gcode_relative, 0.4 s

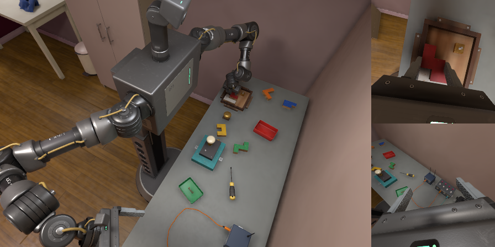R 325 -519 507, 71 48 -52, 68 -65 33, 110. L 237 525 53, 0 41 -91, 100 1 0, 55. Base. Camera 460 -535 1173, -27 49 -83, 86 50 2

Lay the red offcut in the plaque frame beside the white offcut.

T2 G91 G1 X-0.8 Y-0.4 Z-9.3 A0.0 B0.0 C0.0 S43.3
